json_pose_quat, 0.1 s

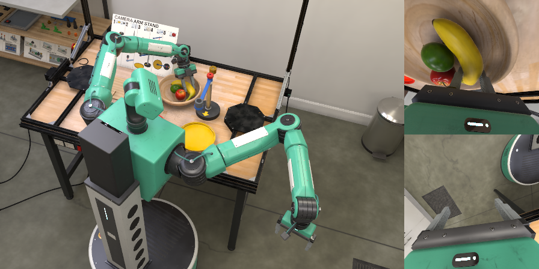R 80 -683 185, 0 0 -100, 0 100 0, 110. L 664 170 40, -21 -42 -88, 89 -46 0, 38. Base. Camera -740 -764 1584, 57 34 -75, 55 -84 4
{"right": {"position": [0.080, -0.683, 0.185], "rotation": [0.001, 0.000, -1.000, -0.001], "gripper": 0.110}, "left": {"position": [0.664, 0.170, 0.040], "rotation": [0.127, 0.829, 0.504, -0.204], "gripper": 0.038}, "base": [0.000, 0.000, 0.000]}

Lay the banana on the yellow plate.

{"right": {"position": [0.080, -0.684, 0.185], "rotation": [0.000, 0.000, -1.000, -0.001]}, "left": {"position": [0.669, 0.167, 0.066], "gripper": 0.035}}
